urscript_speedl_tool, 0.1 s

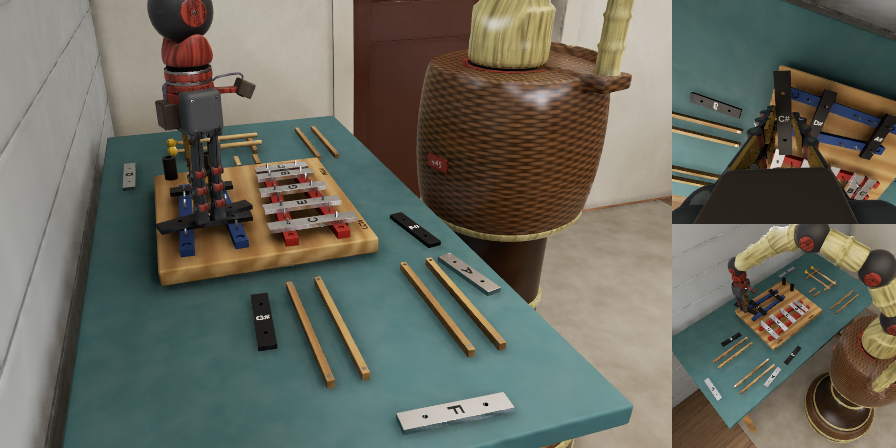R -202 372 793, 0 100 -1, -58 1 82, 24. Base. Camera 488, 0 46 89, 100 1 0

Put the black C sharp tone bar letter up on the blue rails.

speedl(in_tool([-0.039, 0.109, 0.045, 0.02, 0.01, 0.94]), a=5)
rq_move(225)
set_base([0.000, 0.000, 0.00])
